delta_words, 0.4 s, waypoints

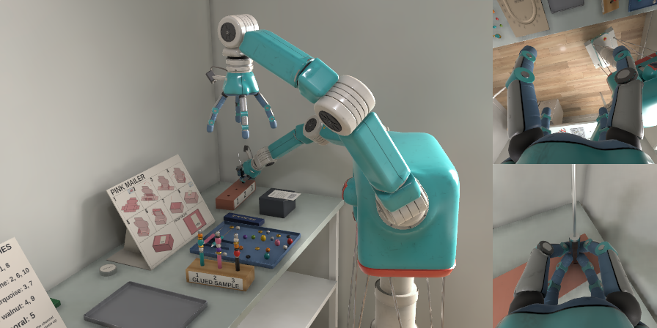R -51 812 2312, -50 59 63, 82 57 11, 13, tips 0 -13 122, 13 0 122, 0 13 123, -13 0 122. L -24 314 1238, -1 100 1, -11 -1 99, 126, tips 0 73 123, 73 0 123, 0 -73 123, -73 0 123. Base. Camera 1713, -1 31 95, 100 4 0

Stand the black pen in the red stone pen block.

R right 2 down 14 near 4 tipnear 1 close 13t499505498i492505496m496486492r513504493 L down 1 tipaway 0 B500500501
